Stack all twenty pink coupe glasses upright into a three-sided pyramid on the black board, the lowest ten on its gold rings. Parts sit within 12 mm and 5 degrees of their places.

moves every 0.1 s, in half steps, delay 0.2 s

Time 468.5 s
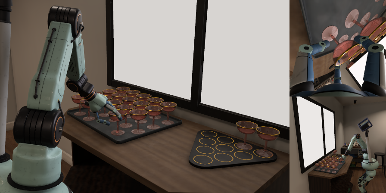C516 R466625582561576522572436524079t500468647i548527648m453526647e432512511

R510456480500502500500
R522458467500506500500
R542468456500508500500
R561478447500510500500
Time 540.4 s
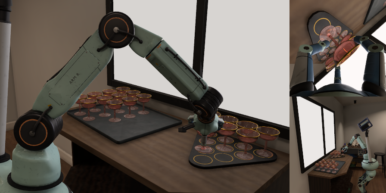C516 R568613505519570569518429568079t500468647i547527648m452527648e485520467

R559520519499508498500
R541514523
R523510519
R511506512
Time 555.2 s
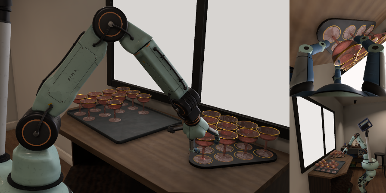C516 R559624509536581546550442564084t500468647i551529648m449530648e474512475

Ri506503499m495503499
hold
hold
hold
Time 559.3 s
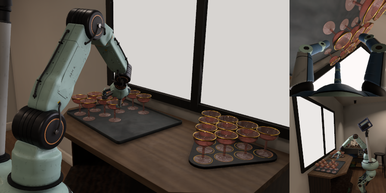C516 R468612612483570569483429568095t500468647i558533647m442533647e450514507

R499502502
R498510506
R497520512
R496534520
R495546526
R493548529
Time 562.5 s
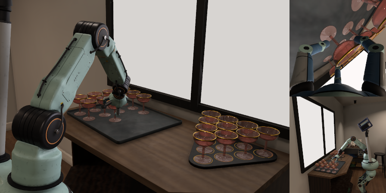C516 R466626622483570569483429568080t500468647i548527648m452528648e452524519

R521448479500504500500
R534444468500508500500
R550446458500512500500
R563448450500514500500
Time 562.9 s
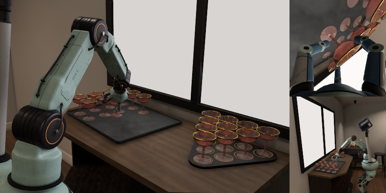C516 R470615618485570569485429569080t500468647i548527648m452528648e452518512

R572454446500516500500
R578460442500516500500
R580466442500516500500
R580474440500518500500
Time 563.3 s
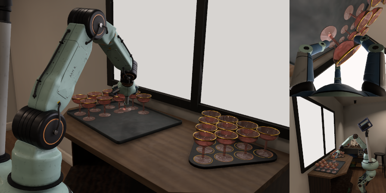C516 R484606608492570571492429570080t500468647i548527648m452528648e453511501

R584478441500518500500
R584478441500516500500
R584482441500516500500
R586484440498518499500
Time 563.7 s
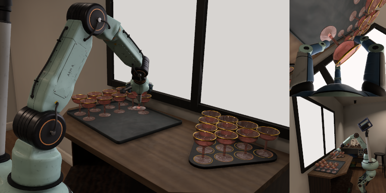C516 R502600595501570572501428570080t500468647i548527648m452528648e455508494

R586484440498518499500
R586484440501518498500
R585488439501518498500
R582488441500518500500
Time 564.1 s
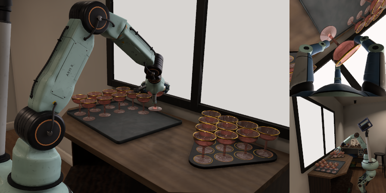C516 R522596581510570571510429569080t500468647i548527648m452528648e458508489

R585488439500518500500
R583488439500516500500
R586488436499518498500
R583490437498518499500
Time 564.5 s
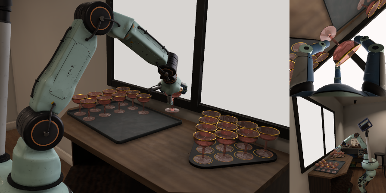C516 R540594568519570569519428567080t500468647i548527648m452528648e463509486

R583490437500518500500
R583490437501518498500
R583490439501518498500
R585492438500518500500
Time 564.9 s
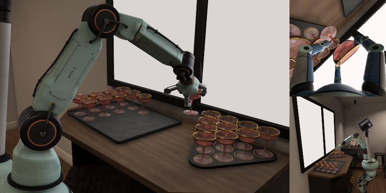C516 R559591554528570566527429565080t500468647i548527648m452528648e469511483

R585494438500518500500
R586494440501518498500
R588494443501518498500
R587498446500518500500
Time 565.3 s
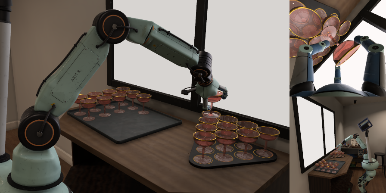C516 R581589538537570561537429560080t500468647i548527648m452528648e478517480

R589502451500520500500
R589504460501518498500
R579506473501516498500
R565508486501512498500
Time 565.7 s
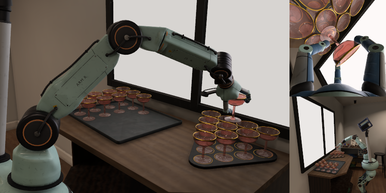C516 R598590528544570556544429555080t500468647i548527648m452528648e489526478

R547508497499508498500
R530506505
R515504506501502498500
R507502506
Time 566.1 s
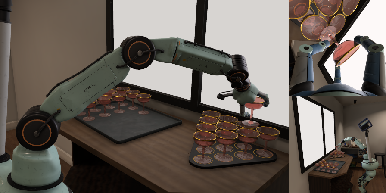C516 R611591525548571552547429552080t500468647i548527648m452528648e496535478

hold
hold
hold
R501504502
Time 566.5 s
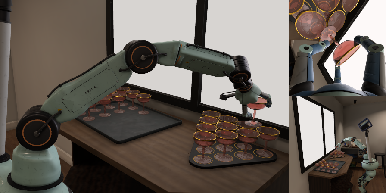C516 R612592526549570552547429552080t500468647i548527648m452528648e497536478

R505508504
R507516506
R508520509
R508522509
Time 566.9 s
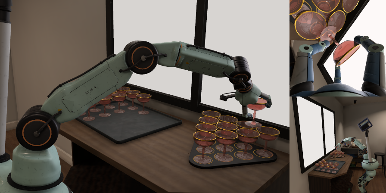C516 R613593527549570552547429552080t500468647i548527648m452528648e498538479

R505520506
R501512502
R500506500
hold
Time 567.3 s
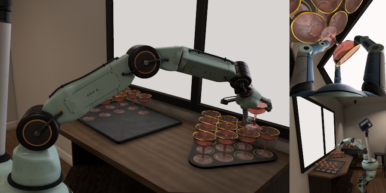C516 R614598528549570552547429552080t500468647i548527648m452528648e499540479

hold
R500500500i506504499m494504499
hold
Ri506504499m494504499
Ri506503499m494503499
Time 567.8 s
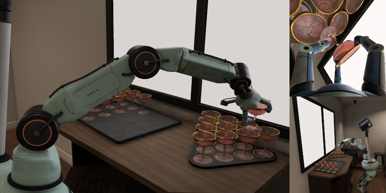C516 R614598528549570552547429552085t500468647i551530647m449530647e499540479

R500502500i504502500m496502500
hold
Ri502501500m498501500
hold
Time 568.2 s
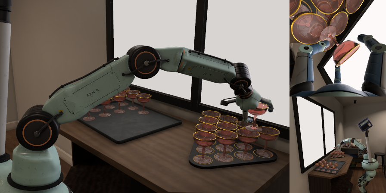C516 R614598528549570552547429552092t500468647i556532647m444533647e499540479

Ri501501500
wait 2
R491494489
R480482477
R467460470
R458444471
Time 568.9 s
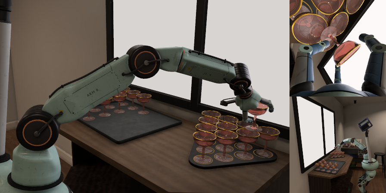C516 R612597526549570552547428551095t500468647i558534647m443533647e497537478

R442444491499496502500
R425452515499494502500
R413466535498492501500
R405476545497490503500
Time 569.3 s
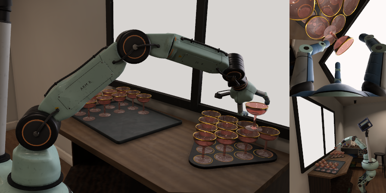C516 R602587523548570553547428552095t500468647i558534647m442533647e486523477

R404482551497490503500
R403486553497490503500
R405490553497490503500
R406492556497488503500
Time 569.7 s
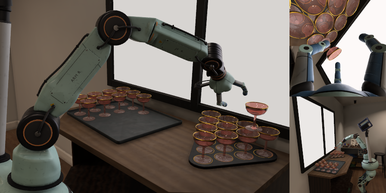C516 R581581533544571555544430556095t500468647i558534647m442533647e471511479

R406494556497488503500
R407496554497490503500
R405496553497490503500
R407496554497488503500
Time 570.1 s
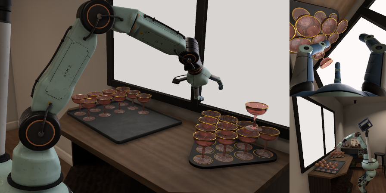C516 R560580545539573556540432561095t500468647i558534647m442533647e458505480

R406496556497488503500
R406498558497488503500
R408500556497490503500
R406500556497490503500
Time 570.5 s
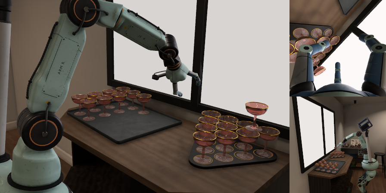C516 R537579559533575558535434566095t500468647i558534647m442533647e448501479

R407502554497488503500
R407506554499486504500
R407506554499486502500
R405508553498488501500
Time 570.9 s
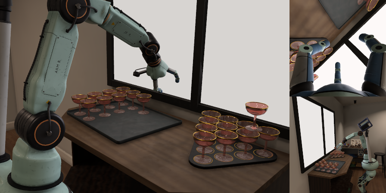C516 R518580570527577558532436570095t500468647i558534647m442533647e442499478

R407508554498488501500
R405510553499486502500
R405512553499486502500
R407514554499486502500
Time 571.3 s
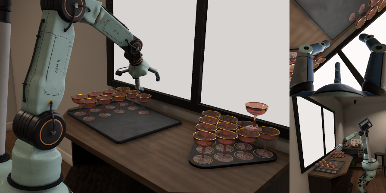C516 R495582584521578560525437574095t500468647i558534647m442533647e439499479

R405518553499486502500
R406518551499486502500
R406518551499486502500
R407520554499488502500
